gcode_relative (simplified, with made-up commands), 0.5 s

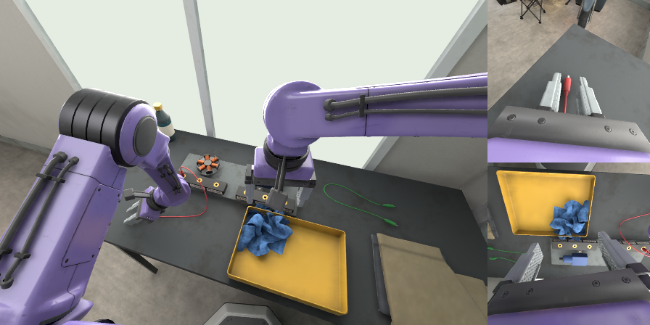R 356 -45 1003, 0 0 -100, 0 100 0, 94. L 404 393 753, -16 79 -59, 98 20 0, 28. Base. Camera 128 6 1372, 65 4 -76, 7 -100 0

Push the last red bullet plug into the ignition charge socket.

T2 G91 G1 X-0.4 Y1.3 Z-9.5 A0.0 B0.0 C0.2 S27.8
